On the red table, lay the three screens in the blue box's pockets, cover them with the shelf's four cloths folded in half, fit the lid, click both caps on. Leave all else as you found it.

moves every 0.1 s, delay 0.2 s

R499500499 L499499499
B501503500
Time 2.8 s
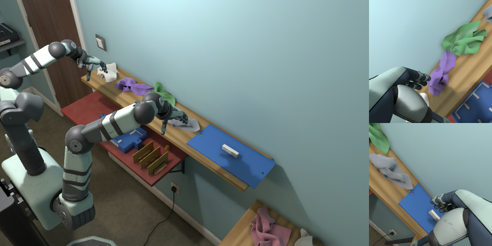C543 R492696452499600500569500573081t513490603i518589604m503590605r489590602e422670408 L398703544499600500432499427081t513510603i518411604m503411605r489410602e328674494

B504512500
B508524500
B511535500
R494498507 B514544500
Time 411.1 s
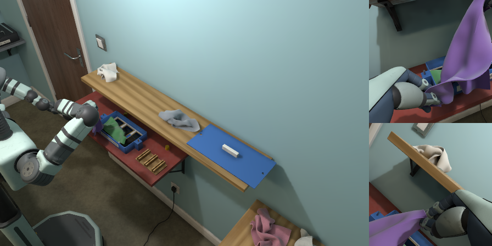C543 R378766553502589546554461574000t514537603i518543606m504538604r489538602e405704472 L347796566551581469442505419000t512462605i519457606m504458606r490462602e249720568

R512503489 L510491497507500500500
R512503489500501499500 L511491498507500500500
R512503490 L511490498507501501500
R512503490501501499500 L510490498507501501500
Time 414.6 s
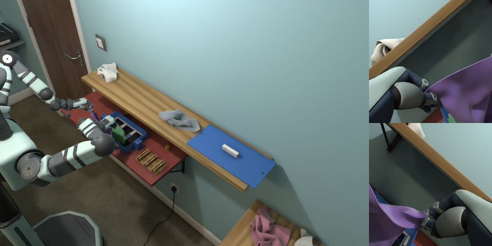C543 R406774533509588547556457570000t514537603i518543606m504538604r489538602e424715443 L371778566545588515437543436000t511461605i519457606m504458606r490462602e291692557

R507505505 L507503504
R510506507e505513499 L509504505501500501500
R512508508500500499500e505514498 L511504507
R513508508500500499500e504512500 L511505507
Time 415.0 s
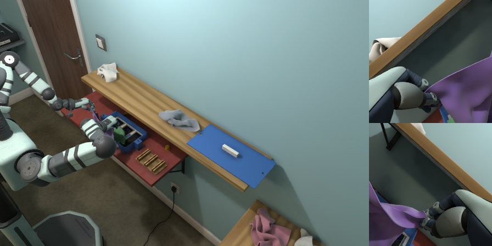C543 R409776535510588547556456570000t514537603i518543606m504538604r489538602e425717443 L373779567545588515437543436000t511461605i519457606m504458606r490462602e292693558

R512508508e504512499 L511505507
R512508509 L511505508501499500500
R512508509500500499500 L511505508
R512508509 L511506508
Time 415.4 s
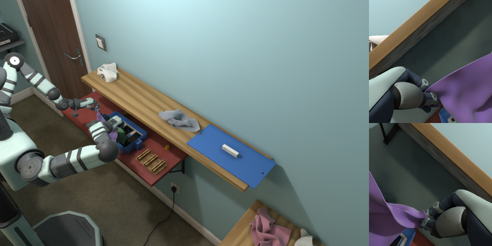C543 R415780539511588546556456570000t514537603i518543606m504538604r489538602e427722442 L379781571544588516437543436000t511461605i519457606m504458606r490462602e296696559

R512508511 L510506509501500499500
R512507511501501499500 L510506509
R512507511 L510506509
R512507511 L510506508501500499500
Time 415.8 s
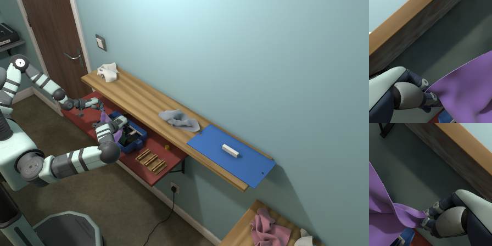C543 R421784544512588546556456570000t514537603i518543606m504538604r489538602e428726443 L384784575545588517437544436000t511461605i519457606m504458606r490462602e301699560

R512508510501500500500 L510506508
R512507510502500499500 L510506509
R511507511 L510506509501500499500
R511508512501500499500 L510506508
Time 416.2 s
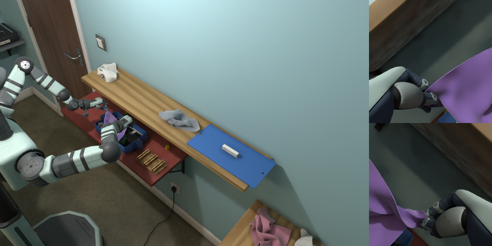C543 R427788549513587547556454569000t514537603i518543606m504538605r489538602e428728446 L389787579545587518438545436000t511461605i519457606m504458606r490462602e304703561

R511508512501500499500e499510509 L508507508501500499500
R510509511502500499500e499511509 L507508508502500499500
R510508511502500498500e499512509 L507508507502500498500
R510509511502500498500e498510510 L507507506
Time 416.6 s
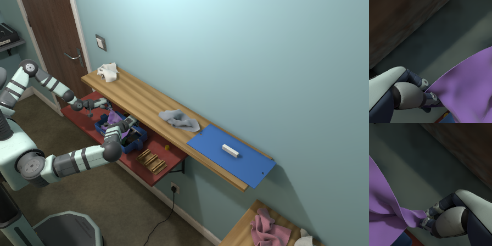C543 R432792555514587548555453569000t514537603i518543606m504538605r489538602e428731450 L393791584546587519438547437000t511461605i519457606m504458606r490462602e308707562

R510509511502500499500e497508512 L507507507502500498500
R509509511502500499500e497511514 L507508507
R509508511502500499500 L506508506502500499500
R508507510502500499500 L505506505501500498500
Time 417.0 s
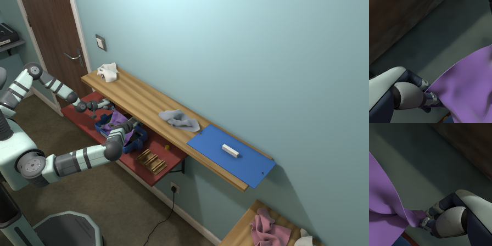C543 R437796560515585551554450567000t514537603i518543606m504538605r489538602e427735454 L397794587548585521439550438000t511461605i519457606m504458606r490462602e311711563

R506505507501500499500 L504505504
R504504504 L503503503501500499500
R502501502501500499500 L501501502
R500500501 L500500500
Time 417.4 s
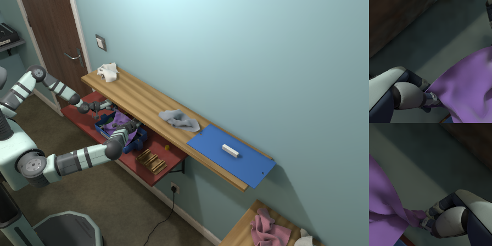C543 R440799564516584552553448567000t514537603i518543606m504538605r489538602e426739458 L399797589550584522440552439000t511461605i519457606m504458606r490462602e314715564

hold
hold
R499499499
hold
hold
hold
L499499500
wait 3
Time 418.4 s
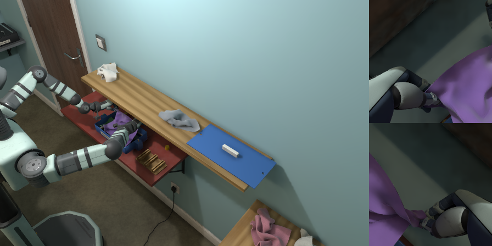C543 R441800565517583553553447566000t514537603i518543606m504538605r489538602e425740459 L400798590550584523440552439000t511461605i519457606m504458606r490462602e315716564

L498499499
R498500498499500500500 L498499499500500501500
R496500496498500501500 L497500498499500501500
R495500494497500502500 L496500497498500501500
R493501491496500503500 L495501496498500503500
R491502489495500504500 L494502495497500504500
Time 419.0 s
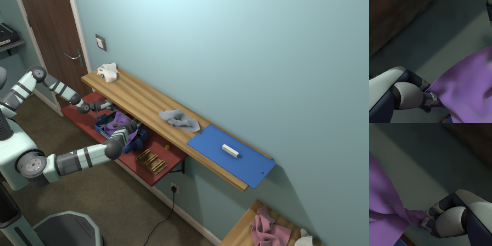C543 R440800564516584551553449567000t514537603i518543606m504538605r489538602e425739459 L399798590549584522440551439000t511461605i519457606m504458606r490462602e315715564

R490503488494500505500 L493502494497500504500
R489504487494500505500 L492502493497499504500e496500502
R489504487494501504500 L491503493497499504500
R489504487494501504500 L491504492497500504500
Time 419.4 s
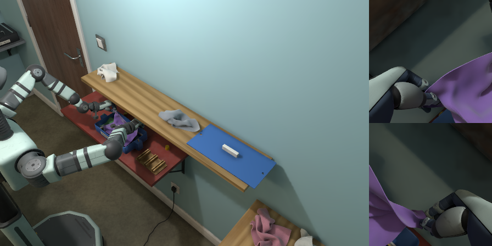C543 R437801560511589545556457571000t514537603i518543606m504538605r489538602e426737457 L397799588545587518438546437000t511461605i519457606m504458606r490462602e313714564

R488505487494500504500 L491504492498500504500
R488506488494500503500 L490506491498500504500
R489506488494501503500 L490506491498499504500
R488506488494501503500e500501501 L491506491498499503500
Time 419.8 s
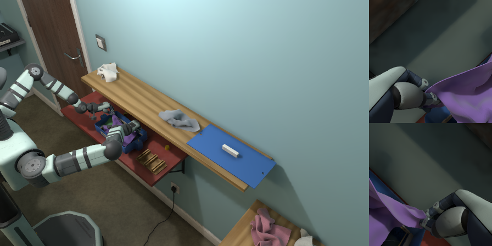C543 R432804554506593537559467574000t514537603i518543606m504538605r489538602e427735455 L393801585540591515436539434000t511461605i519457606m504458606r490462602e312713564

R489506488494500503500 L492506492498500503500
R489507488494500503500 L491507492498500503500
R489507489495500503500 L491507492499500503500
R488507489495500503500 L492507492499500503500
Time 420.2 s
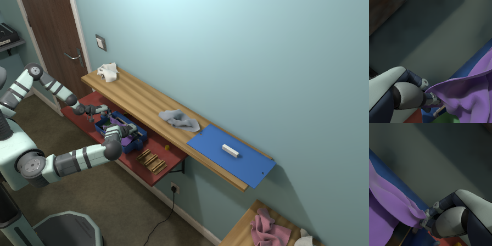C543 R427807549502596528561477576000t514537603i518543606m504538605r489538602e427735454 L389804581535593512434534433000t511461605i519457606m504458606r490462602e312712564

R490507489495500503500 L492508492498500502500
R490507491495500503500 L493507493499499502500
R492506492496500502500 L494506495499499502500
R494503494497500501500 L495504496
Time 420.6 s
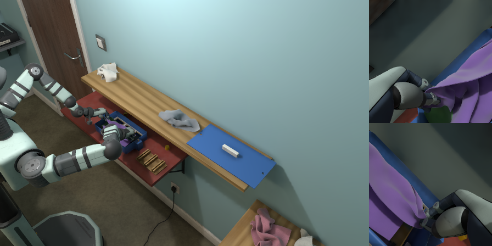C543 R423810544497598521562485577000t514537603i518544606m504538605r489538602e427734455 L386808577531594510433530432000t511461605i519457606m504458606r490462602e312713564

R497501496 L497502497
R497500498
L499499499
R499500499500500501500
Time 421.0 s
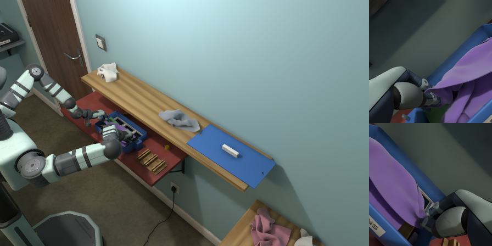C543 R420812541495598517562490578000t514537603i518544606m504538605r489538602e426734455 L384810576530595509433528431000t511461605i519457606m504458606r490462602e312714564

Rt502522489i498482492m500494497
Rt501514494i498487495m500496498
Rt500512495i499487495
Rt501516493i500485494m501497499
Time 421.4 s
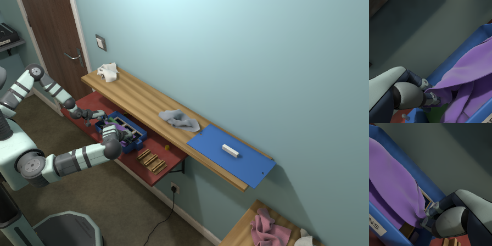C543 R420812541494598517562490578000t514538603i518544606m503538604r489538602e426734455 L384810576530595509433528431000t511461605i519457606m504458606r490462602e312714564

Rt502518492i500484493m501496498
Rt501521490i498482492
Rt503524488i499480491m501496498
Rt503525486i497479490m500497498
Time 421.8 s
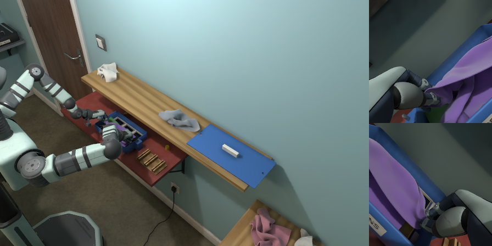C543 R420812541494598517562490578000t514537604i517544606m504535603r489538602e426734455 L384810576530595509433528431000t511461605i519457606m504458606r490462602e312713564

Rt504528483i497477488m501496497
hold
hold
Rm500498499
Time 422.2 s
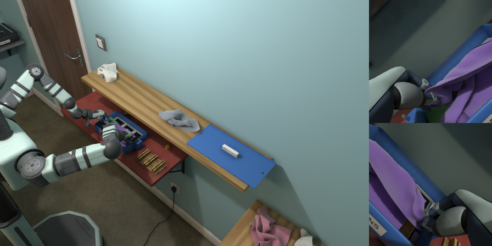C543 R420812541494598517562490578000t513539603i518544606m504532602r489538602e426734455 L384810576530595509433528431000t511461605i519457606m504458606r490462602e312713564

hold
R498500499 L499500499500500501500
R496500499500501499500 L498500498
R494499500499501498500 L497500497500500502500
